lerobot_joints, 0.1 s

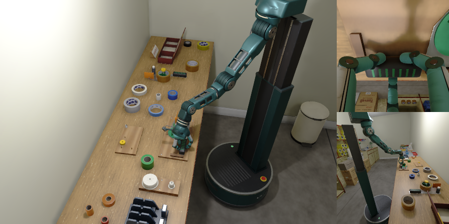R joints -6 38 44 15 -46 160, 624 88 35, -5 4 -100, -94 -34 3, 36, tips 0 -24 150, 20 12 150, -27 16 152. Torso joints 811. Base. Camera 1255 1050 1290, -37 -66 -66, -87 49 1
{"j1.pos": -6.4, "j2.pos": 38.0, "j3.pos": 44.3, "j4.pos": 15.0, "j5.pos": -46.3, "j6.pos": 160.5, "grip.pos": 24, "thumb_x.pos": 0.0, "thumb_y.pos": -23.8, "thumb_z.pos": 150.3, "index_x.pos": 20.4, "index_y.pos": 11.8, "index_z.pos": 150.3, "middle_x.pos": -27.5, "middle_y.pos": 15.8, "middle_z.pos": 152.5, "t1.pos": 810.9, "forward.pos": 0.0, "left.pos": 0.0, "turn_left.pos": 0.0}

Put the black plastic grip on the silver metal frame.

{"j1.pos": -6.4, "j2.pos": 38.0, "j3.pos": 44.0, "j4.pos": 15.0, "j5.pos": -46.0, "j6.pos": 160.4, "grip.pos": 14, "thumb_x.pos": 0.0, "thumb_y.pos": -20.3, "thumb_z.pos": 148.6, "index_x.pos": 13.8, "index_y.pos": 8.2, "index_z.pos": 147.2, "middle_x.pos": -12.9, "middle_y.pos": 7.3, "middle_z.pos": 146.5, "t1.pos": 811.0, "forward.pos": 0.0, "left.pos": 0.0, "turn_left.pos": 0.0}
